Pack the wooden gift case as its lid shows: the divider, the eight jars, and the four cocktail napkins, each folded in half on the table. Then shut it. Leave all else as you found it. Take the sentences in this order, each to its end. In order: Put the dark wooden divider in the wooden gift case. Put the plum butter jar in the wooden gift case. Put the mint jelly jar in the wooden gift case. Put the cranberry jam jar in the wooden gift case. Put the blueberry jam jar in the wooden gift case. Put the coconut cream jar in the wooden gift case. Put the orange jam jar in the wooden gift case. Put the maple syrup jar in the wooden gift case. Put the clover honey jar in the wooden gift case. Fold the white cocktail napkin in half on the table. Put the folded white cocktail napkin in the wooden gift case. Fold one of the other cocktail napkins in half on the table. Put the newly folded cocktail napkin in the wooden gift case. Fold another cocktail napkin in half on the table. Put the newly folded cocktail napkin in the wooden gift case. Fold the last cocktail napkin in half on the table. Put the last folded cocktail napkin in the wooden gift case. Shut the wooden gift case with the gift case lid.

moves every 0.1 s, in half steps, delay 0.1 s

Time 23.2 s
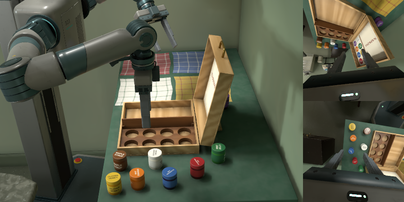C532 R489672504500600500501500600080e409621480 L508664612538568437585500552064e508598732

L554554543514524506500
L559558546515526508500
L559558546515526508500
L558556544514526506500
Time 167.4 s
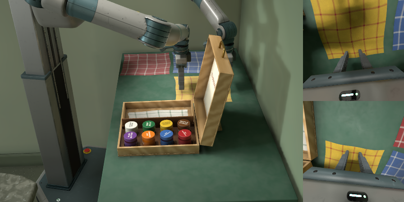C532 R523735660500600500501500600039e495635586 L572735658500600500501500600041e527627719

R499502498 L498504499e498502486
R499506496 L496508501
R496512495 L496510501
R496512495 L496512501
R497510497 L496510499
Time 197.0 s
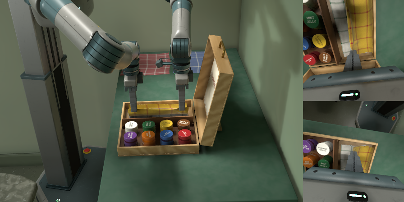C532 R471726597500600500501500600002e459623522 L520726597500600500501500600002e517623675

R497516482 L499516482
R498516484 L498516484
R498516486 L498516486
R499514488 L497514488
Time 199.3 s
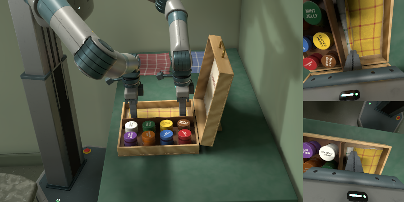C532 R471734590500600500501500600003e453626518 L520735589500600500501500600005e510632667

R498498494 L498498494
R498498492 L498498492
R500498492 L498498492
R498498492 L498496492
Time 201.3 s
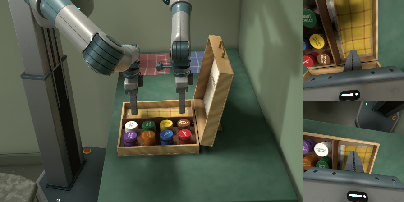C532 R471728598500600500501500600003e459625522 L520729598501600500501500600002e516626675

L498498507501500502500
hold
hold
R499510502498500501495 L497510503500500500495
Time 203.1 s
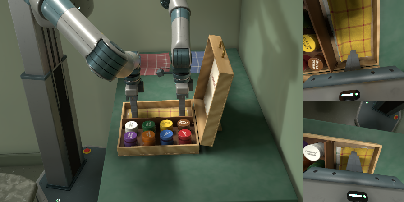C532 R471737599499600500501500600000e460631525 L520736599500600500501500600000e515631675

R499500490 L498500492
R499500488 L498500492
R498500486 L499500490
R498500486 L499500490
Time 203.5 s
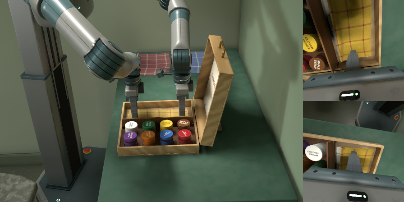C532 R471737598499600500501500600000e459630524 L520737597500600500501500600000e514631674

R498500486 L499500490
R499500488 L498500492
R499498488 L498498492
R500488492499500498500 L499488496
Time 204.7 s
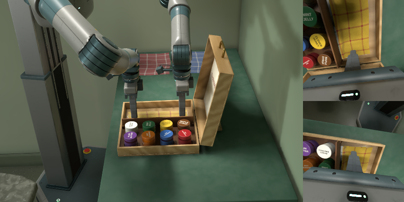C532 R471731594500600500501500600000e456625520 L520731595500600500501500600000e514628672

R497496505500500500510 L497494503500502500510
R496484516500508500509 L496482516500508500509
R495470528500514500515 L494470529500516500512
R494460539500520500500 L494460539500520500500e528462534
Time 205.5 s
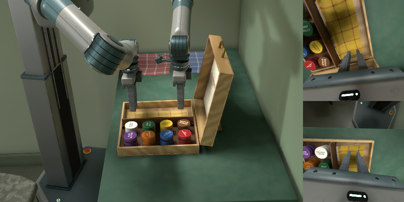C532 R471724602500600500515500599023e461626524 L519724602500600500516500599023e520621680

R496488597500538500509 L500490598501538504509
R496490597500538500500 L500490598501538504500e526480580
R495490595500538500510 L500490598504538505510e523476575
R497494594500536500500 L507492593504536505500
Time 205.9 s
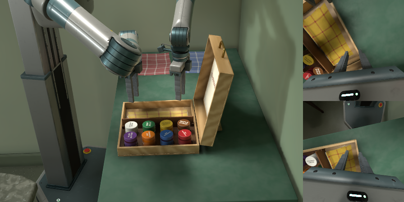C532 R470722618500600500538500593040e470634536 L519722619498600500538500593040e526618695

R501498593500536500510 L515496591504536505510
R507500592500536500500e538538583 L523500589505536505500
R508502589500536500510 L525502591506536507510
R508502589500536500500 L527502588506536507500
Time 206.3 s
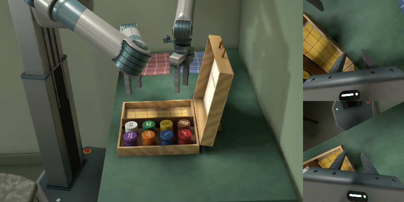C532 R470721634500600500557501582060e478643551 L522721635496600503557500582060e529614708

R506502590502536499510 L527502588505536505510
R506502590501536498500 L525500589505536505500e504488553
R506500588501536498510 L527500588505536505510e503484555
R506500588499536498500 L527500588505536505500
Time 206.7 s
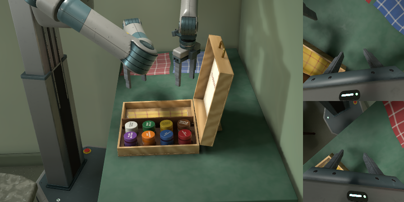C532 R472722650499600500574501567080e482649566 L527722650494600507574500567080e530613719

R508502587500536500509 L526502586505536505509
R509506591500536500500 L529506589507536504500
R511512590502536499510 L534510592509536502510
R511514590501536498500 L537512596509536502500e496490547
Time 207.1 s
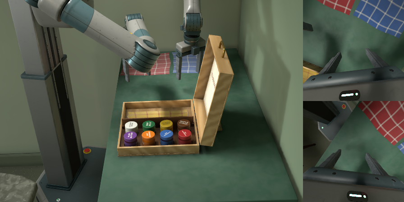C532 R474723665499600499587501549099e484655582 L532723666493599512587501549099e530611730

R513516590501538498509 L537512596509538502509
R513514592499538498500 L537512594509538502500
R513516592500536500510 L537512594509536502510
R511514592502536499500 L537512594509536502500e488516553
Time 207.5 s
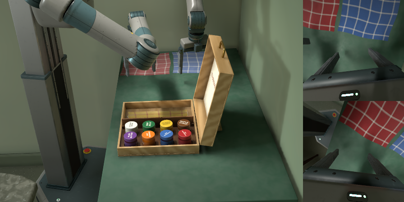C532 R476726681500600499596501528118e483661598 L539725683495598518596500528118e529609739

R510516589501534498500 L536514592509534502500e486522554
R508520573501528498500 L525520576509528502500
R505526557501520498500 L517526560506520500500
R504530545502514499500 L509530547506514498500
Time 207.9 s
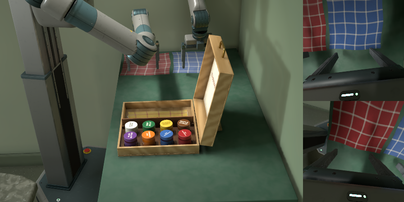C532 R478729697499600499600501507128e480664613 L545728699498597523600501507128e527611748

R501530539502510499500 L507528540504510499500
R501520527501506498500 L504520528
hold
L499500502499502498500
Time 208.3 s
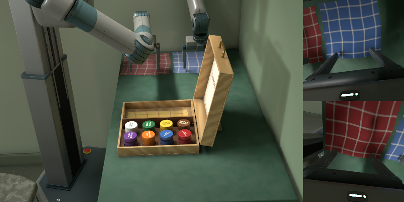C532 R479734704499600499600501500128e478666620 L547733706499597526600501500128e526614751

hold
hold
L498498499
hold
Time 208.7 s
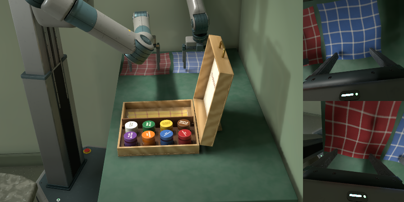C532 R479734705500600500600500500128e478666620 L547734707500597525600500499128e526614752

L498498499
R497500497 L497498497
hold
hold
R499498498
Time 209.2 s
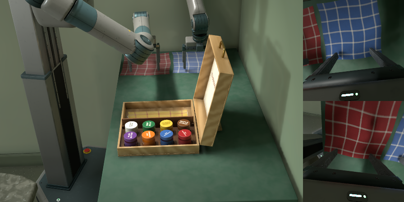C532 R479735705500600500600500500128e478666620 L547734707500597525600500499128e526614752

hold
L498498499
R498500499 L498502499
R498506501 L498508499
R498512501 L498512499
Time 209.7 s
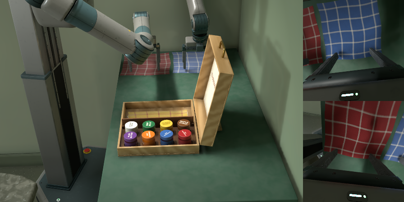C532 R480735705500600500600500500128e478666620 L547734707500597525600500499128e526614751

R499516502 L498514499
R498514501 L498514499e497524497
R496512501 L498512499e493526506
R498508499 L498508499e493526506
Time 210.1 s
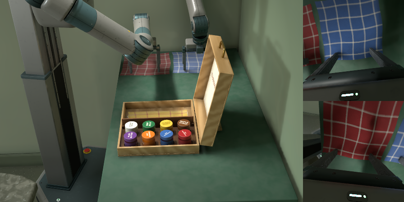C532 R480737705500600500600500500128e477667621 L547737706500597525600500499128e526617751

R498508499 L498506501
L498504499
R498504499
hold
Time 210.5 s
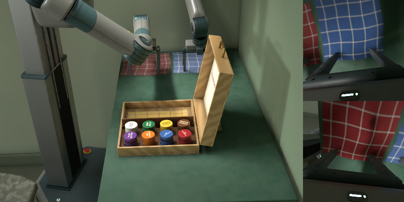C532 R479739705500600500600500500128e477668621 L547738706500597525600500499128e525619752

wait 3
R498504492 L498504494
R499504488 L499504488498500501500
R499504482 L499504482
R498504478 L497504476496500499500
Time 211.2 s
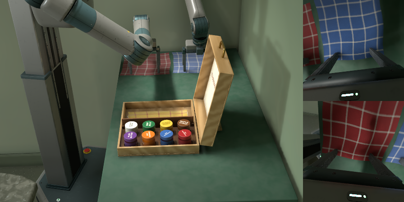C532 R479739705500600500600500500128e477668620 L547738706500597526600500500128e525620752

R499504467 L497504468
R499504461 L497504461494500500500
R500504456 L498504455492500500500
R500504454 L498504455492500500500
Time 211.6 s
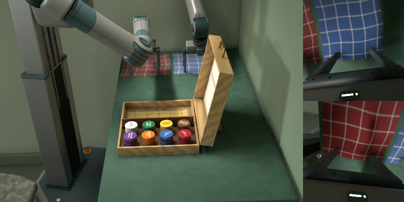C532 R479739701500600501600500500128e477668616 L547738702500597524600500500128e525620749

R500504456 L498504455492500500500
R499504459 L496504457492500500500
R500504469 L497504466
R498504480498500501500
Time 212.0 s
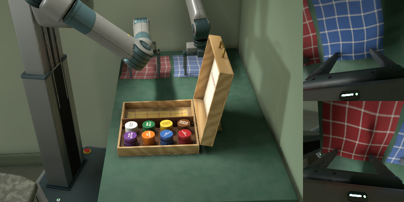C532 R480739695500600501600500500128e478668610 L547738696500598520600500500128e526622747

hold
hold
hold
R499504473 L495504476494502500500
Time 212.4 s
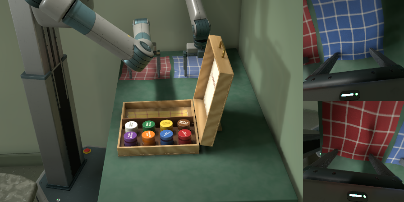C532 R480739693500600501600500500128e478668608 L547738694500598519600500500128e526622746

R500504454e495506460 L495506454492502500500
R500504432 L497506430487500499500
R499504421 L498506418485500500500e504514462
R500504417 L497506414484500500500e504514462
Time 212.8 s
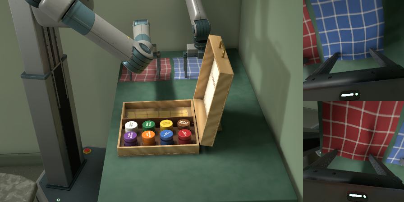C532 R480739688500600500600500500128e477669603 L548738688500599516600500499128e526623744

R500504419 L497506416485500500500
R499504421 L495506416485500500500
R499504421 L496506418485500500500
R498504426 L497506422485500500500
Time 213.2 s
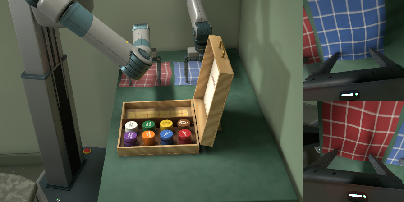C532 R480739675500600501600500500128e476668590 L548738675500600508600500500128e527625737

R499504430 L497506428487500499500
R498504432 L497504428487500499500
R500504432 L497504428487500499500
R499504428 L497502424485500500500e498514463
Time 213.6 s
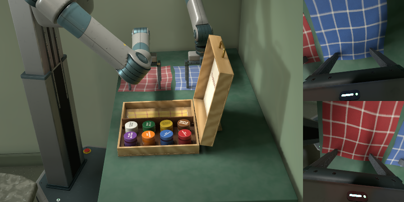C532 R480739664500600501600500500128e475666579 L548738663500600501600500500128e527627732

R499504423 L496502420485500500500e498514457
R499504421 L496502418485502500500
R499504421 L496502418485502500500
R497504424 L497502422485500500500
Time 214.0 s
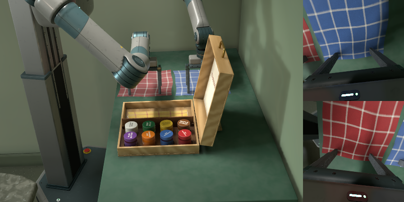C532 R480739652500600501600500500128e472664567 L548738650500600494600500500128e527629725

R499504428 L496502426485500500500
R497504438 L497502437487500499500
R498504449 L496502447490500501500
R498504463 L497502461492500500500
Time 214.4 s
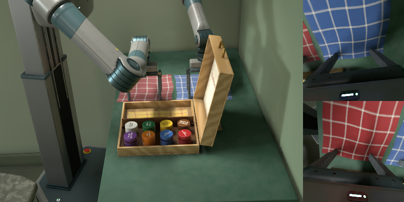C532 R480739640500600501600500500128e468661557 L548738638500599487600500500128e526632719

R497504474 L497502474
R498504484
hold
L496504495
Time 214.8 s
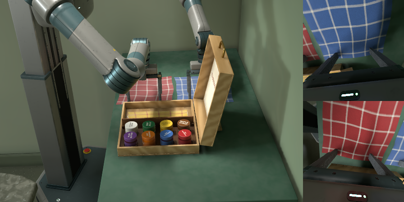C532 R480739636500600501600500500128e467660553 L548738633500599484600500500128e525633717

hold
hold
R498490494 L497492497
R497478497498498501490 L494478500498498501490e507484502
R491466505500490500490 L486466510500488500490
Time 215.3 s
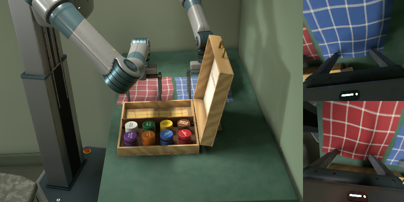C532 R480738635500600500600500500128e467660553 L548738633500599483600500500128e525633716

R481462516500478500494 L476462525502478499489
R473470522500466500500 L466472534504466501500
R472480525500458500492 L461482538505460503493
R472490525500456500500 L458490535505458503500
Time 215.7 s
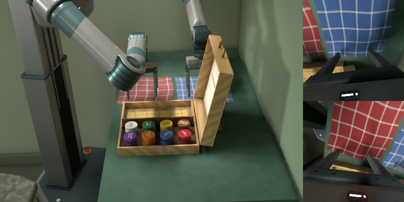C532 R477732637500600500599500514104e469657553 L544732637502599485599500514104e527628721

R472494526500456500492 L456492535505456503492
R470494527500456500500 L455494533505456503500
R472492526498456501492 L454494536505456503492e500500521
R470492525498456501500 L456494535505456503500
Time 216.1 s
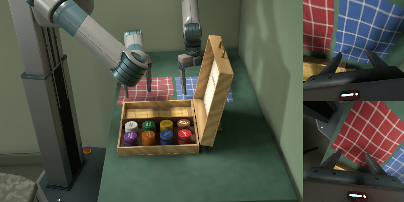C532 R473731642500600500592500540088e473656557 L537731643504599488592501540088e527628727

R470494525500456500492 L454494536507456504492
R470494525500456500500 L454494536507456504500
R472494526500456500494 L455494533505456503493
R474498526500456500500 L456498529503456503500
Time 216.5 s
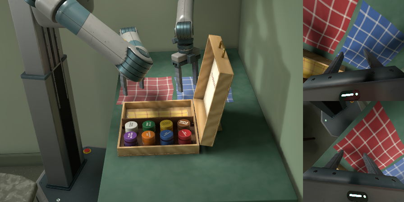C532 R468730646500600500577500563074e477654563 L529730649505600493577500563073e527628730

R476504525500458500493 L456504523503458503493
R478506525500458500500 L456508521504458505500
R479508522500458500493 L457508518503458503494e492520508
R479508522501458502500 L457508518501458504500e491520513
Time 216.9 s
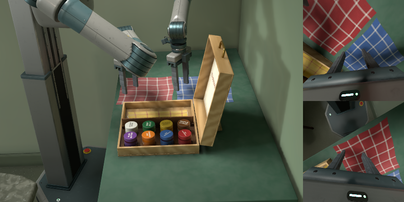C532 R464731651500600500558500581060e481653569 L522731653504600496558500581060e525631734

R477508523501458502494 L457508518501458504493e491520511
R478508525500458500500 L457508516501458504500
R478508525500458500493 L457508516501458504493
R480508524500458500500 L457508518501458504500
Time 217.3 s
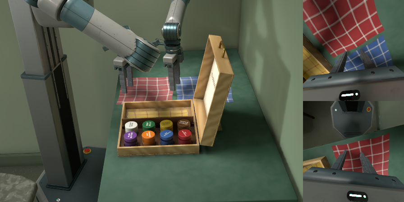C532 R460733655500600500535500594047e484652575 L514733656503600498535501594046e524635736

R479508522500458500493 L457508518501458504494
R479508522500458500500 L457508518503458503500
R479508520500460500500 L459508516503460503500
R485504514500472500500 L472504510501472504500
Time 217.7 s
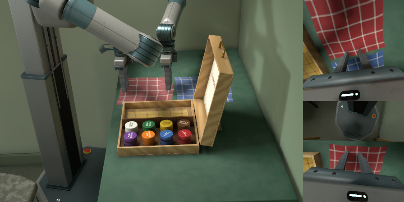C532 R457734659500600500510500599040e487651582 L507734659501600499510500600040e521640739

R491502507 L485502504501486502500
hold
hold
hold
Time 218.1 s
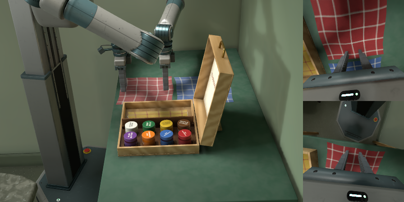C532 R456735661500600500501500600040e488650585 L505735660500600500501500600040e520643740

R499502504 L499502502
R500506508 L500504506
R501508512 L500508508
R501510512 L500508508e502498506
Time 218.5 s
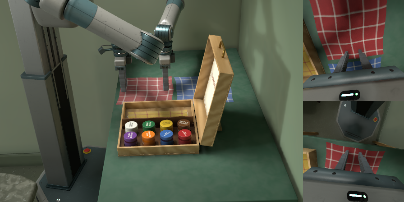C532 R456736662500600500501500600040e488650586 L505735661500600500501500600040e519643740

R501508512 L500510508e501498504
R501508512 L502508508
R500508508 L501506504
R499508504 L499506502
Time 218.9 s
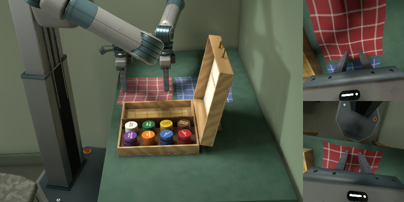C532 R457737664500600499501501600040e488651588 L506737663500600500501500600040e519643742

R498508501 L498506501
R498506499 L498506499
hold
L498502499
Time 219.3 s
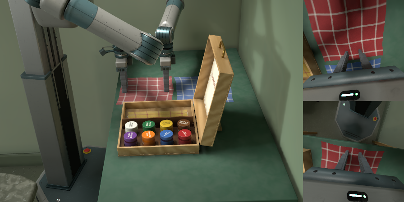C532 R457739664500600500501500600040e487652589 L506738663500600500501500600040e519644742

hold
hold
R498502499500498500496 L498502499500500500495
hold
hold
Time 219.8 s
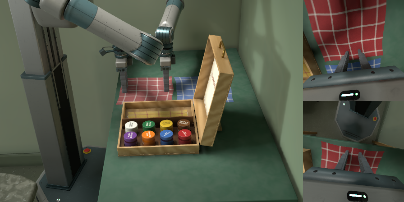C532 R457739664500600500501500600036e487652588 L506738663500600500501500600036e519644742

R499504498500500500500
R499504498500500500496 L498502499500500500496
hold
hold
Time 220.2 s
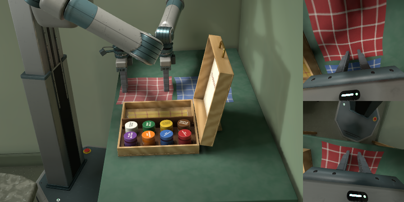C532 R457739664500600500500500600033e487652588 L506738663500600500501500600032e519644742

hold
R498502499500500500496 L498502501500500500497
hold
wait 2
R498504499500500500496 L498502499500500500496
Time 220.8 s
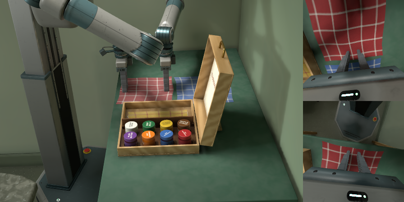C532 R457739664500600500500500600029e488652588 L506738663500600500501500600029e519644742

hold
hold
hold
R499502498500500500496 L498502501500500500496
hold
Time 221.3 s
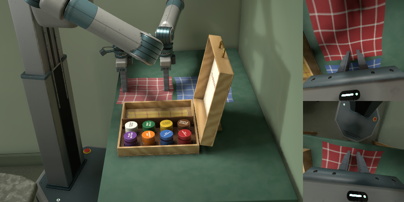C532 R457739664500600500500500600022e488652588 L506738663500600500501500600022e519644742

hold
hold
R498504499499500498497 L498502501500500500496
hold
hold
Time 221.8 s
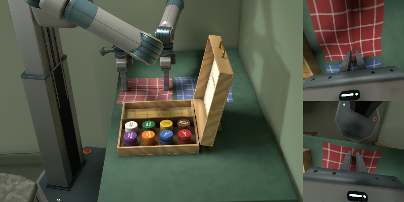C532 R457739664500600500500500600019e488652588 L506738663500600500501500600018e519644742

hold
R498504499500500500496 L498502499500500500497
hold
R499504496500500500496 L498502499500500500496
